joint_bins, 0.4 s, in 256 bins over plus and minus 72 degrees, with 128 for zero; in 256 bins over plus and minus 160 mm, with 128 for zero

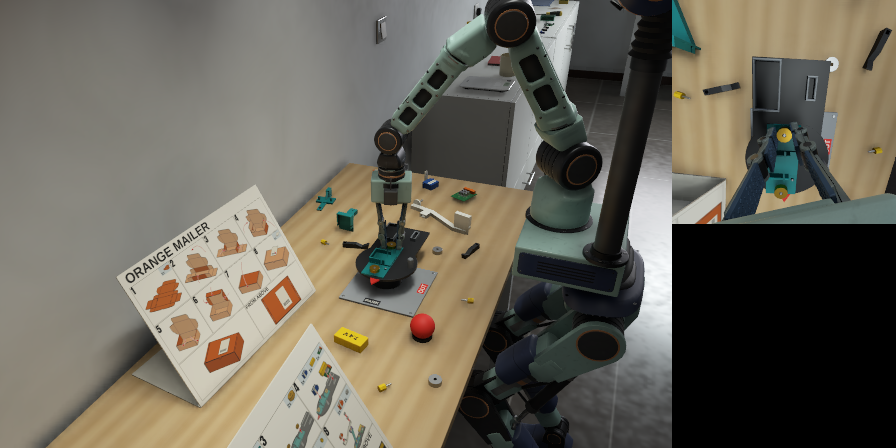R joints -38 23 -23 123 15 36 77, 404 120 87, 0 0 -100, -95 -31 0, 23. Torso joints 288. Base. Camera -34 1289 865, 39 -77 -50, -90 -43 -4

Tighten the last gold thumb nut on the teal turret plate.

111 132 108 127 142 131 196 1 128 128 128 128
